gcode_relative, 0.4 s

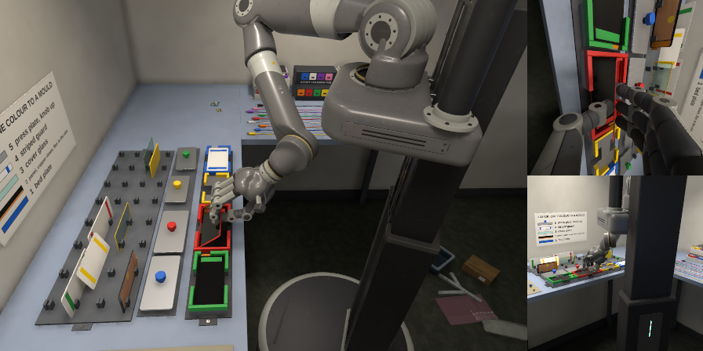R 389 156 68, 62 26 -74, 68 28 68, 1, tips 0 -14 176, 30 10 178, 0 11 178, -30 12 177. Base. Camera 82 784 712, 24 -77 -59, -95 -32 4

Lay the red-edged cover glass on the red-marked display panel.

G91 G1 X-1.2 Y-0.8 Z-15.6 A-5.0 B11.7 C-0.1 S24.2
M100 (thumb) 0.0 -9.8 0.0
M100 (index) 0.0 10.7 -0.1
M100 (middle) 0.0 9.8 -0.1
M100 (ring) 0.0 8.4 -0.1
